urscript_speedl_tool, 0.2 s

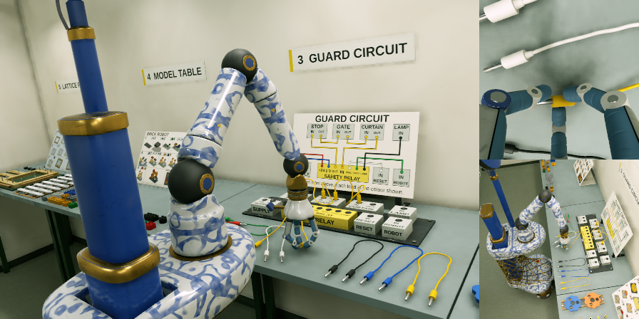R 123 558 1118, -3 100 -2, 82 3 57, 17, tips 0 -19 143, 13 7 143, -15 8 143. Base. Camera 1322, -3 24 97, 99 12 0

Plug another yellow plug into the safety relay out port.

speedl(in_tool([0.015, 0.031, -0.064, 0.40, 0.01, -0.22]), a=5)
rq_move(227)
set_thumb([0.000, 0.000, 0.000])
set_index([0.010, 0.004, 0.008])
set_middle([-0.010, 0.003, 0.008])
set_base([0.000, 0.000, 0.00])
